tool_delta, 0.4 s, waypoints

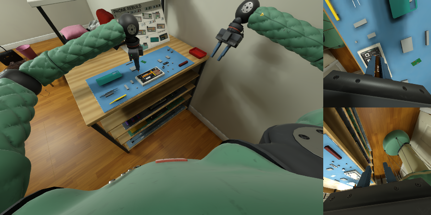R 306 348 573, -40 86 -31, 62 0 -79, 34. L -145 407 564, 0 100 0, -7 0 100, 12. Base. Camera 506, 0 83 55, 100 0 0

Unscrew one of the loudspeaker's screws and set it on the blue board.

R501500500 L459517500499500562488 B500501500
